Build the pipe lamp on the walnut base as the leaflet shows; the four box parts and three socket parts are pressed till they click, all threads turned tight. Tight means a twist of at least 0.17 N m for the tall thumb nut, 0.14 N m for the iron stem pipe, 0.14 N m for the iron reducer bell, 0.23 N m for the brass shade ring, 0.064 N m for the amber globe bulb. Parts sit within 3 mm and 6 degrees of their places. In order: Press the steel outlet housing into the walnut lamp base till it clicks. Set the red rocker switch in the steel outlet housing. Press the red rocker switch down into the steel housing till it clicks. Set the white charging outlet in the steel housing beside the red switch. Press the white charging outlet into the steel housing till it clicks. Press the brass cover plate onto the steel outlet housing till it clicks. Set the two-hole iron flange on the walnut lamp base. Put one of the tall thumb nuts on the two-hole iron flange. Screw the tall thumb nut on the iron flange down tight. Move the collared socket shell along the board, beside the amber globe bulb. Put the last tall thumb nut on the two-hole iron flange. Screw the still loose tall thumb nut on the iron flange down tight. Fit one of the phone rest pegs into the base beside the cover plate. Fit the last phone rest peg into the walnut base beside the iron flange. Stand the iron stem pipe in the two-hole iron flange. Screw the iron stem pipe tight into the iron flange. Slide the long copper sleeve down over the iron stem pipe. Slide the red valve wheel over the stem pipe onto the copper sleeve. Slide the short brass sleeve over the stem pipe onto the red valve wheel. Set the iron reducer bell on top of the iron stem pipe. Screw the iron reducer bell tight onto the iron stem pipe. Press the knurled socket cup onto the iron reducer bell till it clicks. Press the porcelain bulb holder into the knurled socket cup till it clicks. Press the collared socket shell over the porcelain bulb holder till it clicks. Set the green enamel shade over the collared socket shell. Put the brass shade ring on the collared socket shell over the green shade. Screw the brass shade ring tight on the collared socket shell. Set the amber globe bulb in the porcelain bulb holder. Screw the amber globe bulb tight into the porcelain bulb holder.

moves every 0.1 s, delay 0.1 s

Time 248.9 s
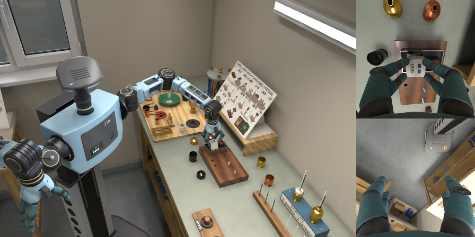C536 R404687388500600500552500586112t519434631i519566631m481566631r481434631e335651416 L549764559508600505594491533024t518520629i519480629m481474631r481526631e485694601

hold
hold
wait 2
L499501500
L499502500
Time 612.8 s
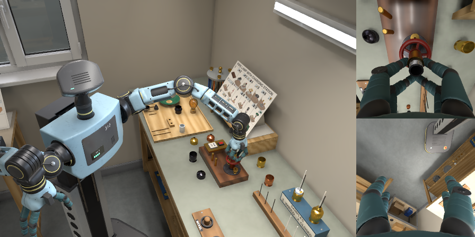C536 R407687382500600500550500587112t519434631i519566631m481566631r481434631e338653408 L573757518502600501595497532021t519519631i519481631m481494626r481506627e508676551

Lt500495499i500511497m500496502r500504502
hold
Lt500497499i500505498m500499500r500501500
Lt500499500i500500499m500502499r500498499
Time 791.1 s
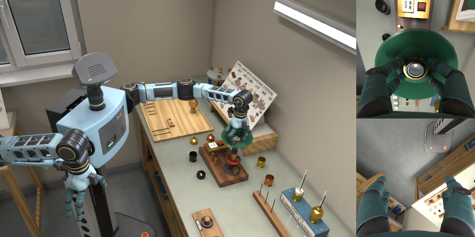C536 R432687399500600500537500593112t519434631i519566631m481566631r481434631e360653415 L571730524500600500582500557041t519529631i519471631m481471631r481529631e511690569

L499500501500424499500
L499500501500424500500
L499500501499426500500
L499499501499437500500
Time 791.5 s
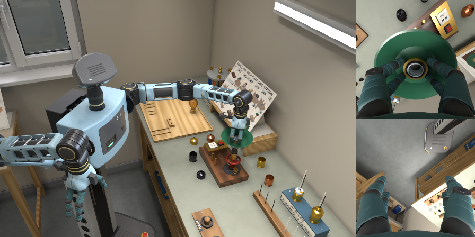C536 R432687399500600500537500593112t519434631i519566631m481566631r481434631e360653415 L571730524500600500520500598041t519529631i519471631m481471631r481529631e511691569

L499499501500451500500
L499499501500471500500
L499500501500486500500
hold
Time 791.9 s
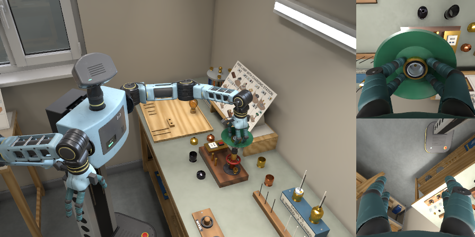C536 R432687399500600500537500593112t519434631i519566631m481566631r481434631e360653415 L571730524500600500466500594041t519529631i519471631m481471631r481529631e511691568

hold
L499499501
hold
L499499501500503500500t500496500i500505500m500505500r500495500
L499499501500508500500
L499500501500519500500t500496500
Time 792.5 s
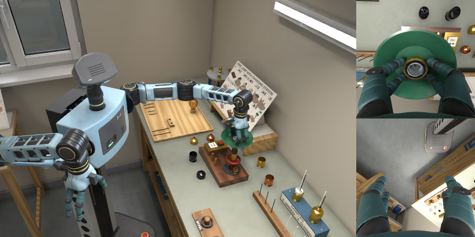C536 R432687399500600500537500593112t519434631i519566631m481566631r481434631e360653415 L572730524500600500467500594038t519527631i519473631m481473631r481527631e511691568

L499500501500533500500t499500500i500501500m500501500r500499500
L499500501500548500500t500496499i500508498m500507498r500492498
L499500501500561500500t500491498i500515496m500514496r500485496
L499500501500569500500t500488497i500519494m500519494r500481494
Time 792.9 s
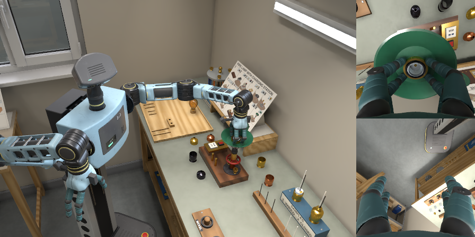C536 R432687399500600500537500593112t519434631i519566631m481566631r481434631e360653415 L572730524500600500497500600036t519526631i519473631m481474631r481526631e511691568

L499499501500573500500
L499499501500574500500m500517495
L498499501500575500500r500483495
L498499501500575500500
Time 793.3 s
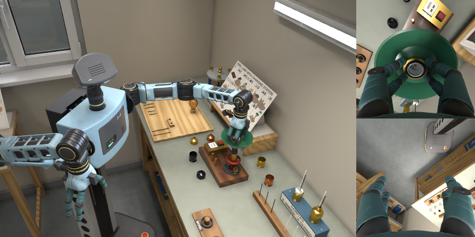C536 R432687399500600500537500593112t519434631i519566631m481566631r481434631e360653415 L572730524500600500577500564033t519524630i519475631m481476630r481525631e511691569

L499499501500575500500
L499499501500575500500
L499499501500575500500
L498499501500575500500
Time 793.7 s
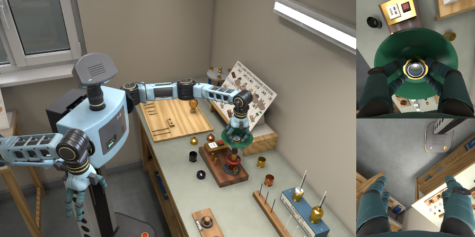C536 R432687399500600500537500593112t519434631i519566631m481566631r481434631e360653415 L572730524500600500600500494033t519524630i519475631m481476631r481525631e511690569

L499499501500575500500
L499499501500567500500
L499499501500551500500
L499499501500536500500
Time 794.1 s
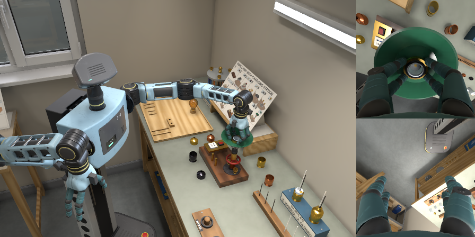C536 R432687399500600500537500593112t519434631i519566631m481566631r481434631e360653415 L572730524500600500555500417033t519524630i519475631m481476631r481525631e511690569

L499499501500527500500
L499499501500523500500
L499499501500522500500
L499499501500522500500
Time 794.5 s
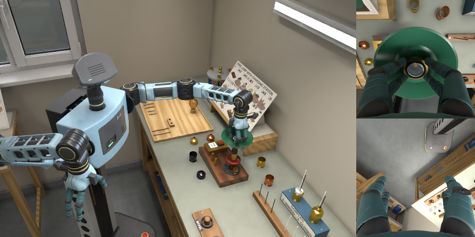C536 R432687399500600500537500593112t519434631i519566631m481566631r481434631e360653415 L572730524500600500525500403033t519524630i519475631m481476631r481525631e511690569

L499499501500523500500
L499499501500523500500
L499499501500523500500
L499499501500523500500
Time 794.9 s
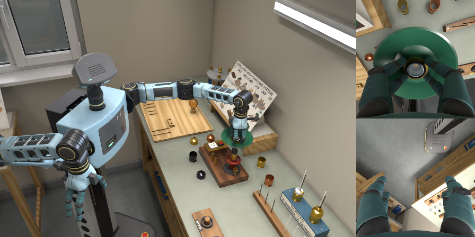C536 R432687399500600500537500593112t519434631i519566631m481566631r481434631e360653415 L572730524500600500499500400033t519524630i519475631m481476631r481525631e511690569

L499499501500523500500
L499499501500523500500
L499499501500522500500
L499499501500522500500
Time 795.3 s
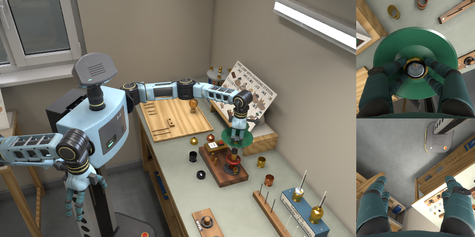C536 R432687399500600500537500593112t519434631i519566631m481566631r481434631e360653415 L572730524500600500476500403033t519524630i519475631m481476631r481525631e511690569

L499499501500522500500
L499499501500523500500
L498499501500523500500
L498499501500523500500
